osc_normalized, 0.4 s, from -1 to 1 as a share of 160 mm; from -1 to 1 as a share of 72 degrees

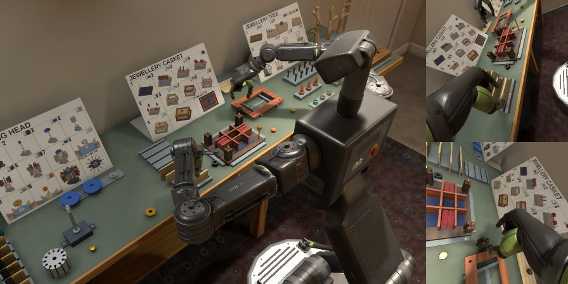R 577 -140 132, 1 1 -100, 58 81 2, 32, tips 15 14 124, 15 79 126, 6 44 75, -10 40 66, -21 39 59. L 371 279 124, -1 -1 -100, -64 77 0, 18, tips 15 -24 124, 15 -70 126, 7 -43 74, -10 -40 66, -22 -39 60. Base. Camera -391 886 1125, 56 -50 -67, -67 -74 -1

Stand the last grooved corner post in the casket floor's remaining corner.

[0.043, -0.050, -0.228, -0.003, -0.004, 0.091, 0.33, 0.000, 0.000, 0.000, 0.000, 0.000, 0.000, 0.000, 0.000, 0.000, 0.000, 0.000, 0.000, 0.000, 0.000, 0.000, 0.000, 0.000, 0.000, 0.000, 0.000, 0.000, 0.62, 0.000, 0.000, 0.000, 0.000, 0.000, 0.000, 0.000, 0.000, 0.000, 0.000, 0.000, 0.000, 0.000, 0.000, 0.000, 0.000, 0.000, 0.000]
